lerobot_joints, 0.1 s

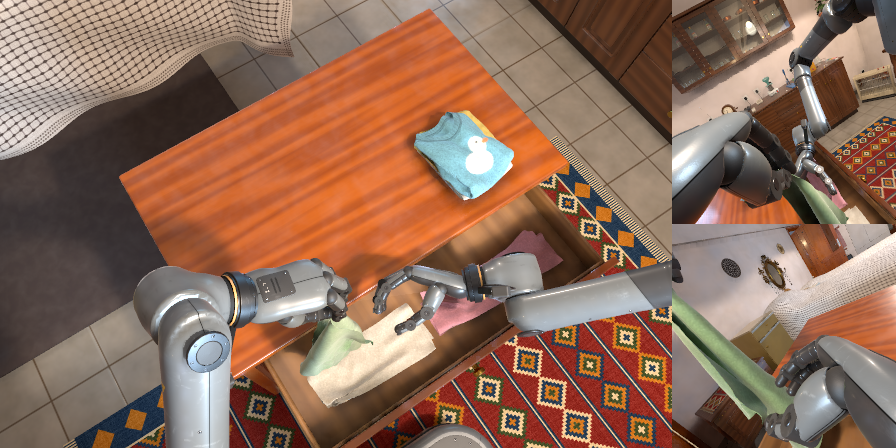R joints 40 69 -87 113 55 21 77, 466 -53 900, -21 93 -31, 98 22 1, 32, tips 17 22 124, 26 71 125, 6 71 125, -15 71 121. L joints 39 30 -10 107 100 -99 -32, 488 53 1104, -20 -29 -94, 10 94 -31, 0, tips 15 -47 120, 24 -54 124, 6 -57 124, -13 -50 121. Torso joints 694. Base. Camera 348 119 1834, 31 -18 -93, -53 -85 -1
{"right_j1.pos": 39.5, "right_j2.pos": 68.5, "right_j3.pos": -86.5, "right_j4.pos": 112.7, "right_j5.pos": 54.8, "right_j6.pos": 21.1, "right_j7.pos": 77.1, "right_grip.pos": 33, "right_thumb_x.pos": 16.7, "right_thumb_y.pos": 22.4, "right_thumb_z.pos": 123.7, "right_index_x.pos": 25.7, "right_index_y.pos": 70.6, "right_index_z.pos": 124.8, "right_middle_x.pos": 5.6, "right_middle_y.pos": 70.7, "right_middle_z.pos": 124.6, "right_ring_x.pos": -14.7, "right_ring_y.pos": 71.2, "right_ring_z.pos": 121.1, "left_j1.pos": 38.6, "left_j2.pos": 30.1, "left_j3.pos": -10.3, "left_j4.pos": 107.1, "left_j5.pos": 99.7, "left_j6.pos": -98.5, "left_j7.pos": -32.3, "left_grip.pos": 0, "left_thumb_x.pos": 15.3, "left_thumb_y.pos": -46.9, "left_thumb_z.pos": 119.8, "left_index_x.pos": 24.1, "left_index_y.pos": -53.6, "left_index_z.pos": 123.9, "left_middle_x.pos": 5.6, "left_middle_y.pos": -56.7, "left_middle_z.pos": 124.3, "left_ring_x.pos": -12.9, "left_ring_y.pos": -50.3, "left_ring_z.pos": 121.3, "t1.pos": 693.7, "forward.pos": 0.0, "left.pos": 0.0, "turn_left.pos": 0.0}

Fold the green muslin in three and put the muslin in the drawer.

{"right_j1.pos": 32.3, "right_j2.pos": 65.7, "right_j3.pos": -78.5, "right_j4.pos": 114.8, "right_j5.pos": 60.9, "right_j6.pos": 16.0, "right_j7.pos": 69.0, "right_grip.pos": 32, "right_thumb_x.pos": 16.7, "right_thumb_y.pos": 23.4, "right_thumb_z.pos": 123.7, "right_index_x.pos": 25.8, "right_index_y.pos": 70.4, "right_index_z.pos": 124.8, "right_middle_x.pos": 5.6, "right_middle_y.pos": 71.2, "right_middle_z.pos": 124.6, "right_ring_x.pos": -14.8, "right_ring_y.pos": 71.0, "right_ring_z.pos": 121.1, "left_j1.pos": 38.6, "left_j2.pos": 30.1, "left_j3.pos": -10.3, "left_j4.pos": 107.0, "left_j5.pos": 99.7, "left_j6.pos": -98.5, "left_j7.pos": -32.4, "left_grip.pos": 0, "left_thumb_x.pos": 20.5, "left_thumb_y.pos": -67.3, "left_thumb_z.pos": 108.6, "left_index_x.pos": 23.2, "left_index_y.pos": -37.3, "left_index_z.pos": 116.0, "left_middle_x.pos": 5.6, "left_middle_y.pos": -47.8, "left_middle_z.pos": 119.6, "left_ring_x.pos": -12.9, "left_ring_y.pos": -50.2, "left_ring_z.pos": 121.3, "t1.pos": 693.7, "forward.pos": -0.1, "left.pos": 0.0, "turn_left.pos": 0.0}
